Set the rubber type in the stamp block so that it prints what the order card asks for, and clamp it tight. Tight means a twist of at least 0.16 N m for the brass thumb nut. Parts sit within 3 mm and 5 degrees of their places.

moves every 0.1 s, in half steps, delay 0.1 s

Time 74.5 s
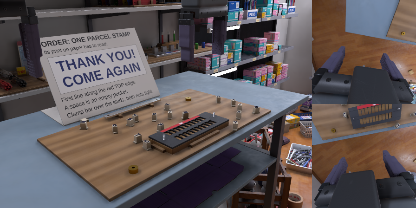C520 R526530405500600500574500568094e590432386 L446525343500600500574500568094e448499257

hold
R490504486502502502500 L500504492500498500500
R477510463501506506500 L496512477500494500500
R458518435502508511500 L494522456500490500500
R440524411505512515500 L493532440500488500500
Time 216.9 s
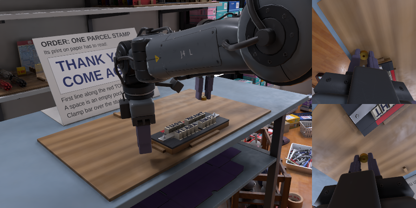C520 R538579473494600495407493464022e605518426 L492582400504600503473498596022e536508322

R524502405504386511500 L522484535499396494500
R521504435504386511500e552492518 L523478537500396492500
R508504467504402509500e527494509 L521486537498394491500
R501504486505426507500e506496503 L520496534496394491500
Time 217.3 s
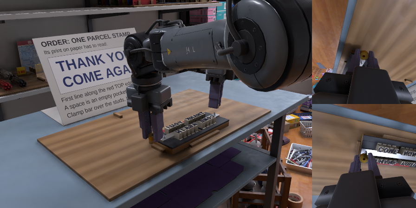C520 R543578455491599492467490406022e620515425 L497579408506600506412502547022e533510324

R498502498504460503500e498500500 L522500535494396491500
L522500535494398489500
R500500502500498500500 L517502526496416491500
L513502519497442493500e506502520
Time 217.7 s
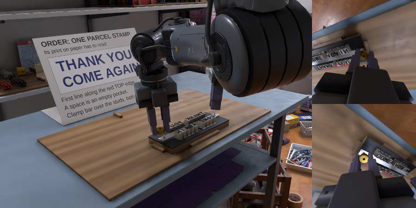C520 R543579454491599492492491401022e621515425 L502579415509599508405510470022e529513331

L506502509496470497500
L499500504500490500500
R500500500
hold
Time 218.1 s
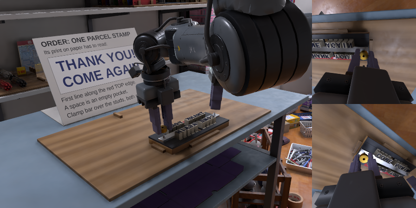C520 R543579454491599492492491401022e620515425 L503579417509599508413512452022e530514334

L500500500
hold
R498504500 L500504500
R496512499 L500514500
R498516500 L502516500
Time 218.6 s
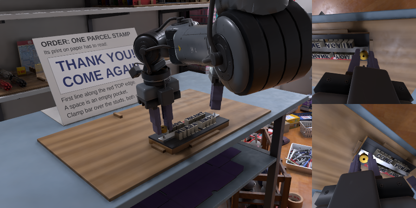C520 R543579454491599492492491401022e621515426 L503579417509599508413512452022e531514334

R500514500 L502514500
R500508498 L500508500
R496504497 L502504502
R497504495502500498500 L503502505498500502500
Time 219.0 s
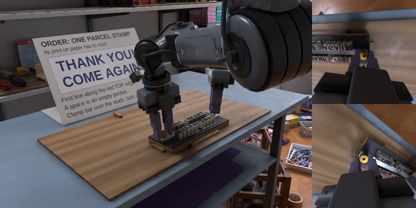C520 R543582454491599492492491401022e624515433 L503582417509599508413512452022e535513336

R496506497505500493500 L501502504493500507500
R498504498508500489500 L502502502490500510500
R498504498510500490500 L500502500490500510500
R500502500508500491500 L500502498493500507500
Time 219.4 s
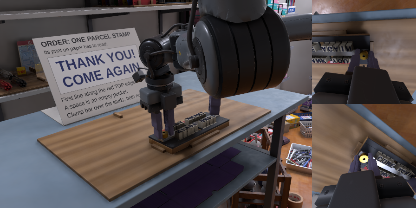C520 R542583454496600497491496400022e624515437 L503583418503600503413505451022e521516335

hold
L500502498
hold
hold
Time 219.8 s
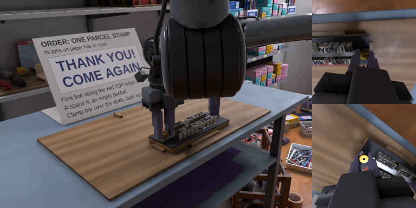C520 R542583454500600500491500400022e623516439 L503583418501600500413501451022e514516335

R500502500500548500500 L500502498500550502500
R500502500500598500500 L500502498500600502500
R500502500500616500500 L500502498500616500500
R500502498500618500500 L500502498500618500500
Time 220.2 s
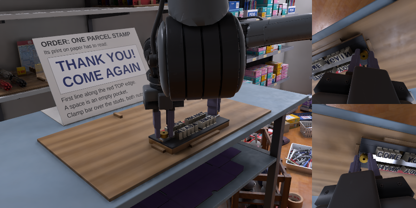C520 R542583454500600500447500415022e625515438 L503583418500600500400500497022e513516333

R500502498500618500500 L500502498500618500500
R498502498500618500500 L500502498500618500500
R499502496500620500500 L500502500500618500500
R499502496500618500500 L500502500500616500500
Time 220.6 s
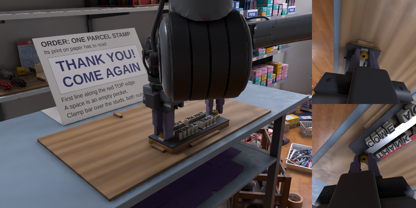C520 R543583454500600500401500489022e629514437 L503583418500600500436500577022e513515330

R497502495500618500500 L500502500500616500500
R497502495500618502500 L500502500500618500500
R497502495500618502500 L500502500500618500500
R495502495500618502500 L500502500500618500500
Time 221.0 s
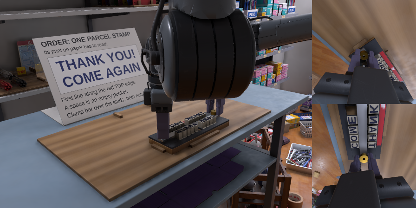C520 R543583454500600500430500571022e631513437 L503583418500600500520500598022e513515329

R494502497500618502500 L500502500500616500500
R494502497500618502500 L500502500500616500500
R494502497500618502500 L500502500500618500500
R494502497500618502500e478508496 L500502500500618500500
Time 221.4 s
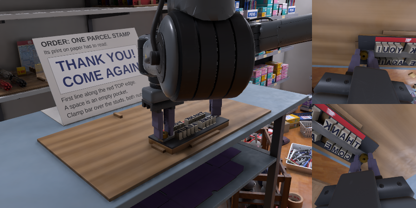C520 R543583454501600500512500599022e630513437 L503583418500600500589500546022e513515330

R494502499500618502500 L500502500500618500500
R496502499500618502500 L500502500500618498500
R496502499500618500500 L500502500500616498500e492508529
R496502499500618500500 L500502500500616500500
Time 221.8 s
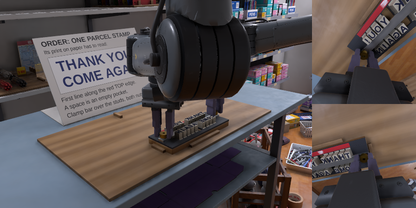C520 R543583453500600500585500553022e625515437 L503583418500600500591500458022e513516333

R498502500500618500500 L500502500500616500500
R498502500500618500500e481506492 L500502500500616500500e493504513
R498502500500618500500e495502493 L500502500500616500500e495502503
R500500500500618500500e501500496 L500502500500616500500e496500499
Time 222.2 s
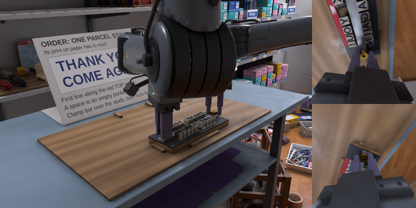C520 R542583453500600500594500467022e620516436 L503583418500600500524500403022e510517338

R500500500500618500500e499500496 L500502500500616500500e496500499
R500502500500618500500e500500498 L500502500500616500500e494500497
R500500500500618500500e500500498 L500502500500616500500e496500497
R502500500500618500500e500500498 L498502500500616500500e494500499
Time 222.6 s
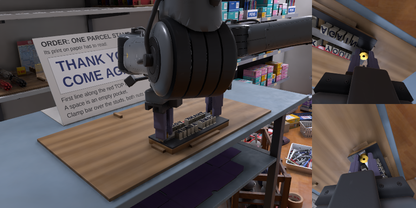C520 R542583454500600500532500405022e620516436 L503583417500600500439500421022e510517338

R502500498500616500500e500500500 L498502500500616500500e496500499
R502502498500608500510e496500497 L498502500500608500510e494500499
R500502498500568500506 L500502500500566500506
L500502500500522500500
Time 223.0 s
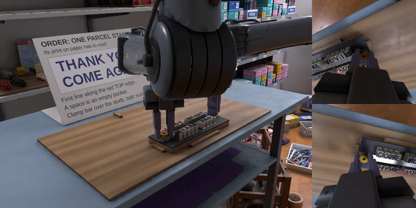C520 R542583454500600500452500412022e619516435 L503583417500600500400500490022e510517338

hold
hold
R500500500
R500498502500492500500 L500498502500492500500
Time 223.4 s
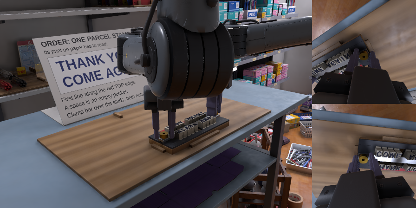C520 R542583453500600500449500414028e619517434 L503584417500600500400500495028e510517339

R502500502500450500500 L500498502500450500500
R502500500500406500500 L500500500500406500500
R502500498500388500500 L500500498500386500500
R500500500500384500500 L500498500502384500500
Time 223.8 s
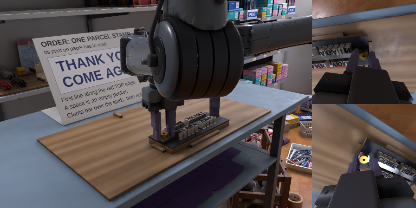C520 R543583453500600500495500400028e622516436 L503584417500600499414500448028e512517337

R498498500500384500500 L500500502502384500500
R500498500500384500500 L500500500500384500500
R500500500500384500500 L500500500500384500500
R500500500498384502500 L500500500500384502500
